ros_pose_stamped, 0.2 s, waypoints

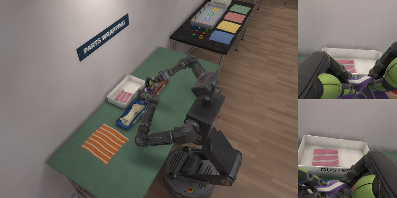R 531 -68 201, 22 33 -92, 92 -37 8, 0, tips 13 35 124, 20 49 125, 4 50 127, -13 48 122, -28 49 109. L 520 -16 194, 28 -66 -69, -96 -26 -14, 0, tips 15 -39 126, 22 -55 127, 4 -53 128, -13 -47 122, -28 -49 109. Base. Camera -164 982 1407, 37 -58 -73, -85 -53 -1
right_pose: {position: {x: 0.5312, y: -0.0675, z: 0.2013}, orientation: {x: -0.808, y: -0.554, z: -0.186, w: 0.076}}
right_gripper: {position: 0.0000}
right_thumb: {thumb_x: 0.0131, thumb_y: 0.0347, thumb_z: 0.1245}
right_index: {index_x: 0.0204, index_y: 0.0491, index_z: 0.1251}
right_middle: {middle_x: 0.0044, middle_y: 0.0503, middle_z: 0.1266}
right_ring: {ring_x: -0.0125, ring_y: 0.0476, ring_z: 0.1220}
right_little: {little_x: -0.0280, little_y: 0.0491, little_z: 0.1093}
left_pose: {position: {x: 0.5200, y: -0.0163, z: 0.1943}, orientation: {x: 0.715, y: -0.579, z: 0.346, w: 0.185}}
left_gripper: {position: 0.0000}
left_thumb: {thumb_x: 0.0150, thumb_y: -0.0394, thumb_z: 0.1263}
left_index: {index_x: 0.0224, index_y: -0.0546, index_z: 0.1267}
left_middle: {middle_x: 0.0037, middle_y: -0.0534, middle_z: 0.1280}
left_ring: {ring_x: -0.0126, ring_y: -0.0467, ring_z: 0.1219}
left_little: {little_x: -0.0281, little_y: -0.0493, little_z: 0.1092}
base: {forward: 0.0000, left: 0.0000, turn_left: 0.000}

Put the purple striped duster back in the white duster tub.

right_pose: {position: {x: 0.5331, y: -0.0615, z: 0.2012}, orientation: {x: -0.784, y: -0.587, z: -0.188, w: 0.075}}
right_thumb: {thumb_x: 0.0166, thumb_y: 0.0546, thumb_z: 0.1175}
right_index: {index_x: 0.0198, index_y: 0.0387, index_z: 0.1204}
right_middle: {middle_x: 0.0042, middle_y: 0.0422, middle_z: 0.1221}
right_ring: {ring_x: -0.0125, ring_y: 0.0474, ring_z: 0.1219}
right_little: {little_x: -0.0278, little_y: 0.0496, little_z: 0.1092}
left_pose: {position: {x: 0.5245, y: -0.0092, z: 0.1956}, orientation: {x: 0.704, y: -0.604, z: 0.328, w: 0.179}}
left_gripper: {position: 0.0005}
left_thumb: {thumb_x: 0.0165, thumb_y: -0.0655, thumb_z: 0.1172}
left_index: {index_x: 0.0197, index_y: -0.0422, index_z: 0.1221}
left_middle: {middle_x: 0.0046, middle_y: -0.0430, middle_z: 0.1230}
left_ring: {ring_x: -0.0126, ring_y: -0.0474, ring_z: 0.1218}
left_little: {little_x: -0.0279, little_y: -0.0498, little_z: 0.1091}
base: {forward: -0.0001, left: 0.0000, turn_left: 0.000}
